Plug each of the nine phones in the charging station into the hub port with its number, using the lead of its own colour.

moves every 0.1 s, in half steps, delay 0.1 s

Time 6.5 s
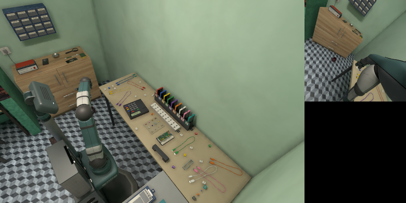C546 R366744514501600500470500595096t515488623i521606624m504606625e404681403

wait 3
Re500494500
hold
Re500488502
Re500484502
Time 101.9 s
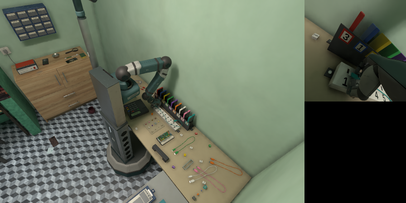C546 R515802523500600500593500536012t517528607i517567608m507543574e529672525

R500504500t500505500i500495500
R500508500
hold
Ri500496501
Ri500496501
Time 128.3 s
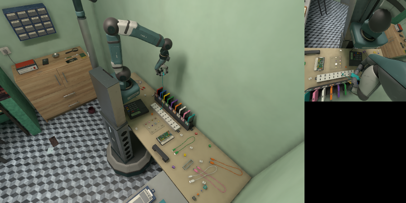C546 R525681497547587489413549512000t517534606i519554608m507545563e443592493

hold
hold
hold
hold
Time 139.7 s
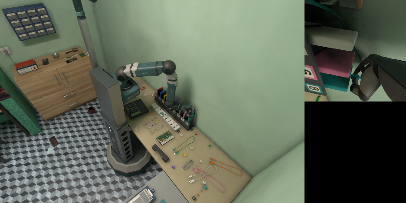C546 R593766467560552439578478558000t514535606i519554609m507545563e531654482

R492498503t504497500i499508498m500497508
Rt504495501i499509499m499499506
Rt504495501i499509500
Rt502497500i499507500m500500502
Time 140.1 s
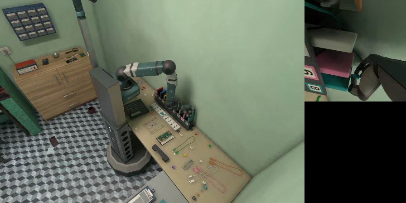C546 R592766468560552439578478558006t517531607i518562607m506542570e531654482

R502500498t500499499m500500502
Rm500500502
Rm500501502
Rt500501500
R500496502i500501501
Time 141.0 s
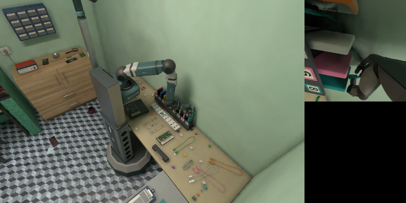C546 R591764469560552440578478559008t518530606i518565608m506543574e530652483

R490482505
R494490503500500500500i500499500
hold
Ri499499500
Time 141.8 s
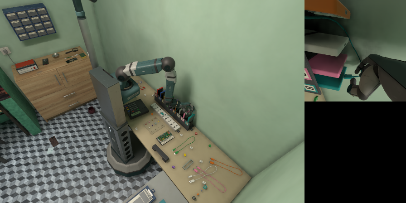C546 R589761470560553440578478559008t518531606i518564608m506543574e529648483

R462460500t499493501
R436456485500504500500t500497500
R414470469500510502500t500499499
R405494474507512509500
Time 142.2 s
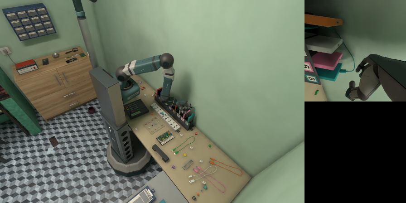C546 R578754468559553438579478557019t517523607i517571608m506543574e526641483

R402516490514510517500
R409536512521508526500
R419552529526508534500
R426562540526506534500
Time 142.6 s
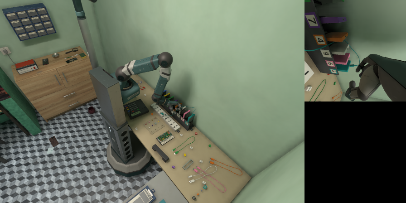C546 R557759469545568442586484549019t517523607i517571608m506543574e524638480

R432568545525504532500
R443574548521502528500
R453578551516500522500
R463578550514498517500
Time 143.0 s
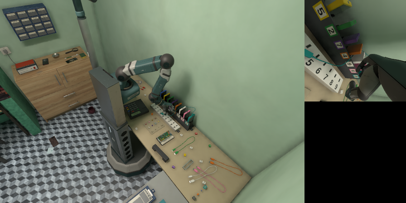C546 R543775479527585455589495545019t517523607i517571608m506543574e527643484

R469572548511496513500
R478556537509498509500
R485538526507498505500
R492520515
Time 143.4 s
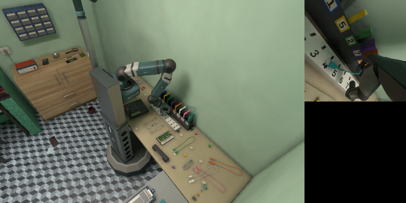C546 R537789488521590462589499546019t517523607i517571608m506543574e532656490

R497508508502498502500
R498504504
hold
R500500500500500500500
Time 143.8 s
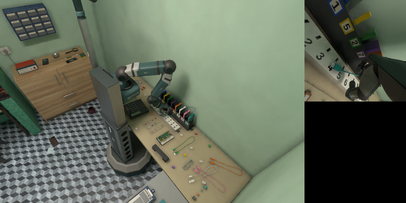C546 R536792490520591463588500547019t517523607i517571608m506543574e533659492

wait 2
R490512517506502503500t500499500
R477526535515506506500
R476532539515506508500
R479532532511504507500
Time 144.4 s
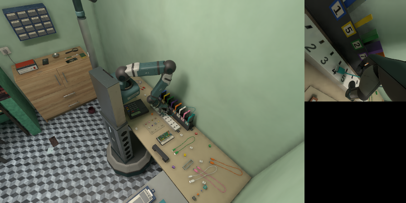C546 R533794494517593467589500545020t517523607i517571608m506543574e533662495

R488530519506502503500
R495526507
R498516502
hold
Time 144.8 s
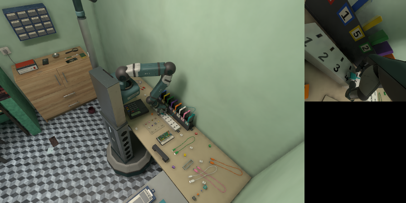C546 R530801498514595472590500544020t517522607i517571608m506543574e534669499

hold
Ri500501500
R500500500502502502500t500505500i501495500
R502500500510514503500
R502500500521526504500
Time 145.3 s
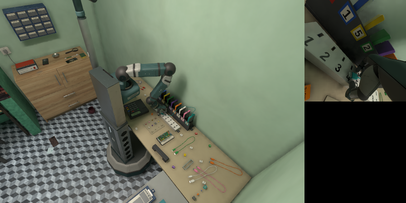C546 R530802498513595473590500543019t517523607i517570608m506543574e534669499

R502500500525534505500i500496500
R502500500527538507500t500502500
R502500502527538507500
R502500502527536505500t500500499i500497499
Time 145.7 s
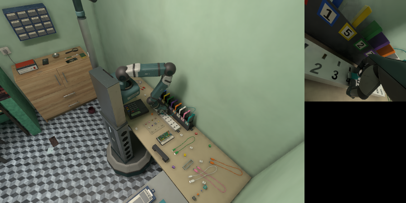C546 R531802499504599488598498520011t517528607i518565608m506543574e534668497

R502500502523532504500t500505497i501493497m500500497
R500502500517524504500t500501499i500498499m500500499
R500500500508512501500t501505499i501497499m500500498
R500500500502504500500t501505499i501496499m500500497
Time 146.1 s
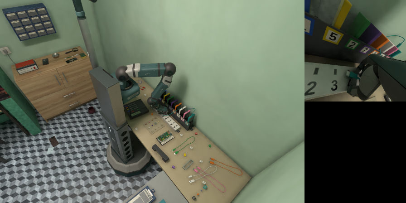C546 R531802500500600504600500497006t517530605i518560606m506543573e534667496

R500500500t500503499i500497499
Rt500502500i500497500m500500497
Rt500502499i500496499m500500497
R500504500t501508497i502491496m500500497
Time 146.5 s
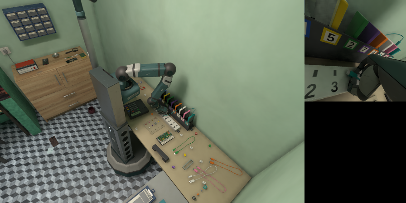C546 R531802500500600505600500495004t518532605i518560607m506543570e534667496

R500510500t501514493i503486492
Rt501515492i503484491m500500497
Rt501517491
Ri502483491m500501498
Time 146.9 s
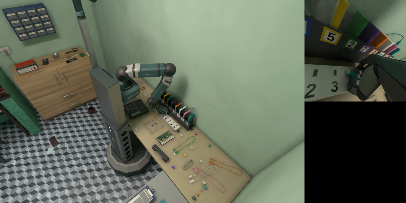C546 R531803500500600505600500495004t519533606i519560607m506543566e534668496

Rm500501498
Ri502484491
hold
hold
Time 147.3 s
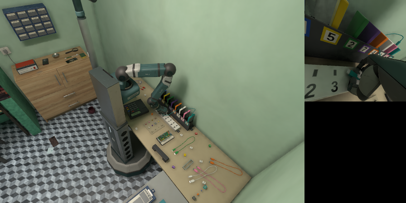C546 R531802500501600505600500495004t518533606i519560607m506544563e534668496

hold
R500506498510514499500
R500506498522530496500
R498506500528536495500
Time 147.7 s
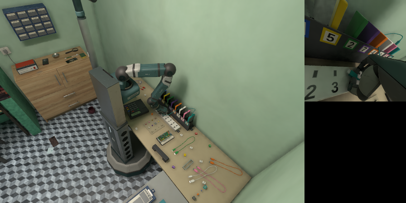C546 R531802500501600508600499491004t518533606i518560607m506544563e534668495

R498506500530538495500
R498506500529538493500
R498506500531538489500
R498506500531536485500
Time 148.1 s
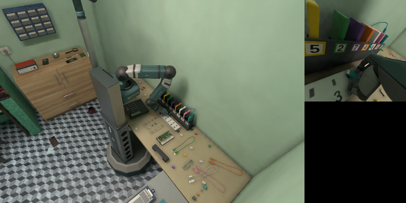C546 R531802501511596527593499464004t518533606i518560607m506544563e535673494

R498508500530532483500
R498508502532530481500
R498508502534530478500
R500508502534526476500
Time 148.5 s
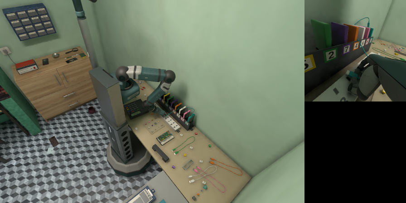C546 R532802502532585543581499442004t518533606i518560607m506544563e535683493

R500508502532522475500
R498502500526516477500
R498496500518512484500
R500486500511506491500
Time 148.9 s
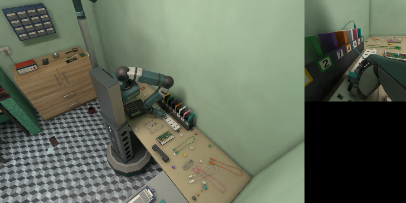C546 R533801502553566552570500429004t518533606i518560608m506544563e533696493

R500478500
R500484500t502517491i504483490m500501499
hold
hold
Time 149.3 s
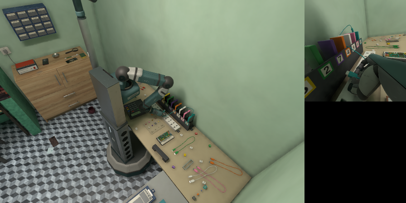C546 R533798502557562554569500427004t518533606i518560608m506545563e533696493

R506470499501500526500t502521488i505480487
R510436497499500550500t502524485i505477484
R514408495493496553500t502524484
R513394491487490550500t502525484i506476483
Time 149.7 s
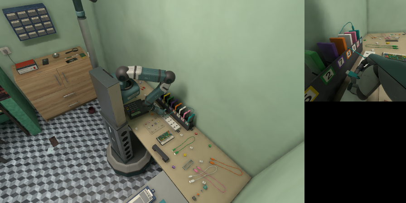C546 R534792502545571554567513427004t519533607i518559608m506545562e535678493

R515386486485484546500
R518384484482478542500
R520378480482474536500
R520372478483470528500
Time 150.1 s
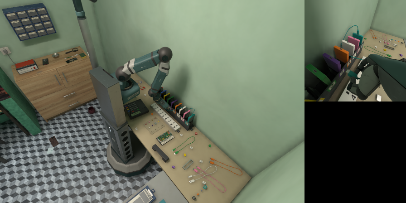C546 R536766499509588547568529433003t520533607i518559608m506545562e513620490

R520368478484470518500
R518368476485470508500
R517368474484470500500
R515372472483470496500
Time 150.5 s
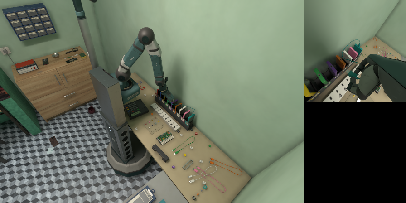C546 R539741494491592538577530444003t520534607i518559608m506545562e489602490

R515372470483472494500
R515372472481472492500
R515374468481472490500
R516378460477472490500
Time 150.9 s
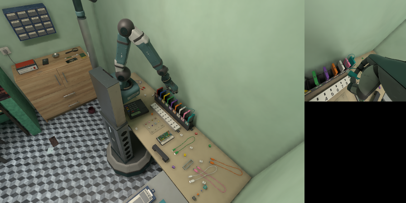C546 R542713487489597523589519459003t520534607i518559608m506545562e460593492

R524398439472474487500
R533430410468476485500
R538464387464480486500
R539492377463484488500
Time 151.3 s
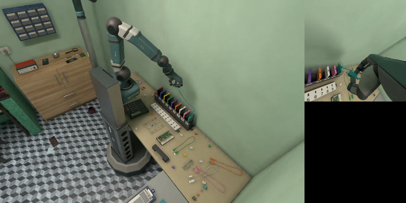C546 R547691473496600501597504475003t520534607i518559608m506545562e447592495

R537518377459482490500
R536542384455478493500
R527572415459476494500
R514606458466476498500
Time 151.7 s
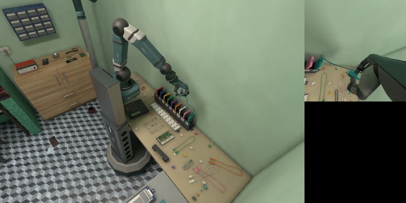C546 R555693447505596472599492490003t520534607i518559608m506545562e458592490

R504628496472476497500
R500634518476476499500
R497634526478476498500
R497632528478476498500
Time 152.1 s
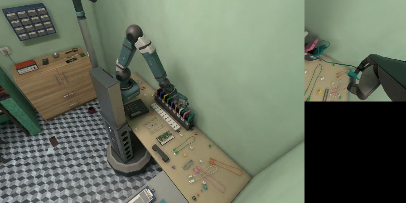C546 R558718442513587453599491510003t520534607i518559608m506545562e479598480

R497630530478476498500
R497628532480478498500
R496624541478474498500
R492616557473468495500
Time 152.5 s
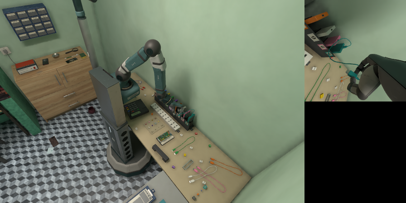C546 R557746448523578442596494529003t520534607i518559608m506545562e506617472

R487608572473466493500
R486602580475466491500
R487596570481472492500
R491590549492482497500
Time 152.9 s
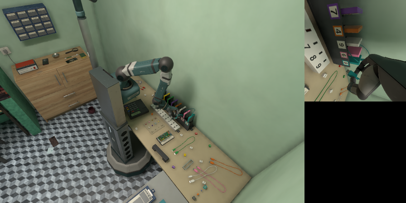C546 R556770461541564435586498552003t520534607i518559608m506545562e527646475

R497578530
R504562520500496500500
R510546515500496500500
R511536511
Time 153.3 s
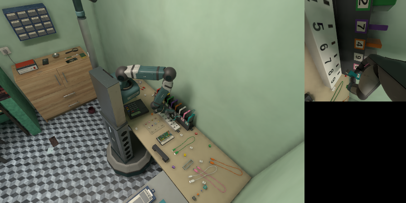C546 R556788469548561436580499559003t520534607i518559608m506545562e533669480

R509524507500498500500
R505512506
R500506504
R500502502
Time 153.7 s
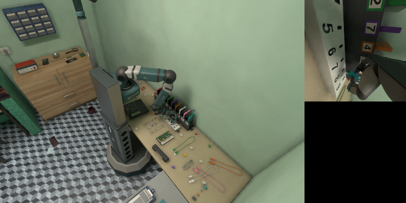C546 R558792470549560437580499560003t520534607i518559608m506545562e534672480

hold
hold
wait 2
R488482505507502505500
R475466515515506510500
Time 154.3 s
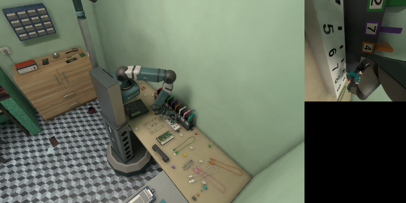C546 R558793471549561437580499561003t520534607i518559608m506545562e534672481

R467478528528512519500
R464498540539518530500
R463506546544524536500
R461508548542528538500
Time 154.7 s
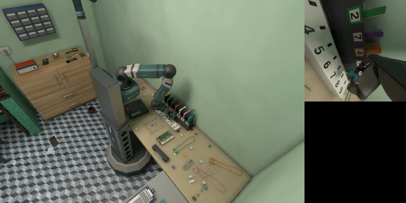C546 R550789477534578448585499553003t520534607i518559608m506545562e532660483

R461508548538530538500
R461510548534530539500
R461518546530532539500
R462524544524532538500
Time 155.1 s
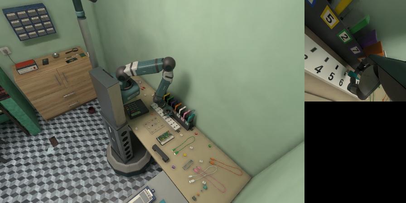C546 R541792488500595470593511535003t520534607i518559608m506545562e530651489

R468522538517528532500
R475520531513524525500
R482522520508514515500
R489524513503504508500
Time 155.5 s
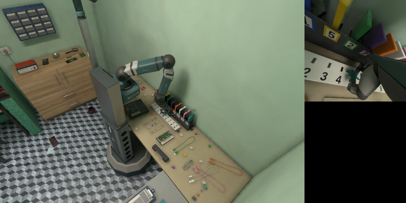C546 R532797496473595487594529517003t520534607i518559608m506545562e530650494

R497516506
hold
hold
Rt501520488i504481488
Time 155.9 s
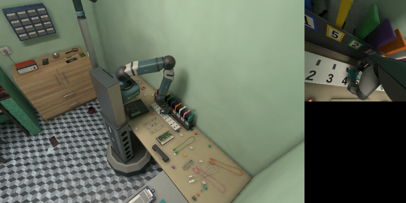C546 R531800498469594489593532516003t520534607i518558608m506545562e531653496

Rt500507497i501493497
Rt500499500i500501500
Rt500496501i499503500
Rt500495501i499505500
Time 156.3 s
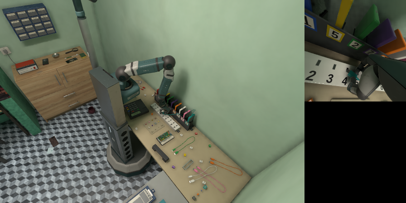C546 R531800498469594489593532516004t520533607i518559609m506545562e531653496

R498500500t499492500i499508499m500499505
Rt498496499m500498507
R500500500t498499498i499505499m500499508
Rt499502499m500500506
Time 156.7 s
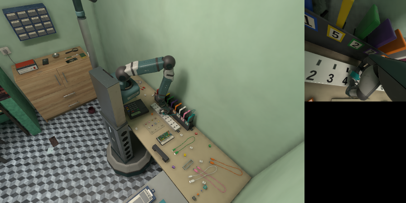C546 R531800498469594489593532516015t519525608i517566608m506544566e531653496

Rm500500505
R500500500500500498500i500501500
R500502502503506488500
R498504502506512477500i500499500
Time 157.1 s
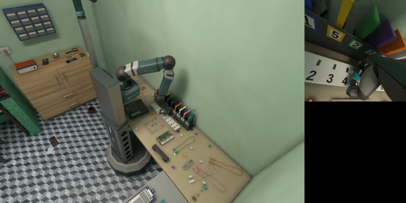C546 R531800498470595489593532516014t518527607i517568607m506543573e531653496

R496504504507514473500
R496504504507512473500
R496504504509512471500i500499501
R496502504509512473500
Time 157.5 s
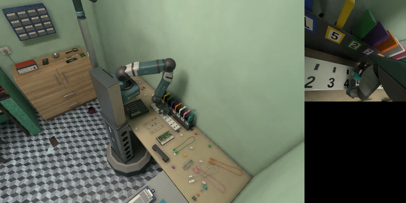C546 R531801499487599496599513508013t518527607i517568607m506543574e533660496

R496502502506508483500i500499500
R498502500
hold
hold
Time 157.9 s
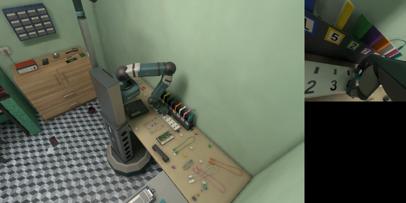C546 R531801500500600500600500502013t518527607i517567608m506543574e534666496

hold
R503500494
R507502487500504500500t500502499i501497499
R508502485500506500500t499500500i500499500
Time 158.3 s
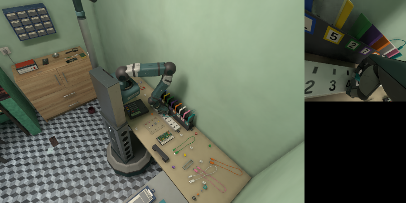C546 R532802499500600500600500502012t518528607i517567608m506543574e534666496

R509502487500504500500t500503499i501497499m500500499
R505502493t500499500i500500501m500500501
Rt500502499i500497499m500500499
R500500498t500500501i499501501m500500501
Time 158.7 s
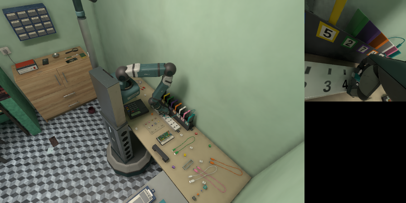C546 R533802497500600500600500499010t517529606i518565607m506543574e534666493

hold
hold
Rt500499500
R500502500t500505500i501495500
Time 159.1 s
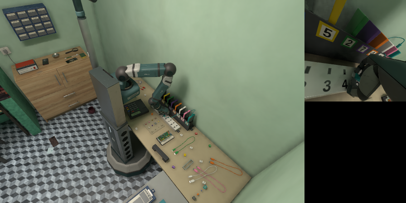C546 R533802497500600500600500499010t517529607i517565608m506543574e534666493

R500506500
R500508500i500495500
R498508500t500500499i500499500
Rt501504497i501494497m500500498
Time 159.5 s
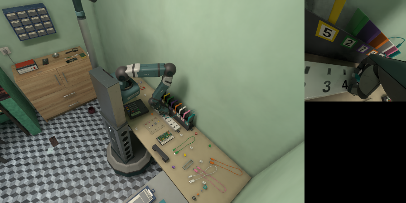C546 R533802497500600500600500499005t517533607i518561607m506543574e534666493

Rt502511494i503488494m500500497
Rt502515492i503485492m500500497
Rm500500497
Rt501515492i501484492m500500497
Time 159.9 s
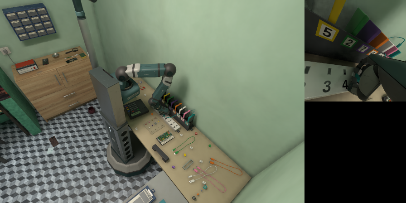C546 R533803497500600500600500499003t518534605i520561606m507543571e534667493

Rm500500497
Rt501515492m500500497
hold
Rm500500497
R498506500504504502500
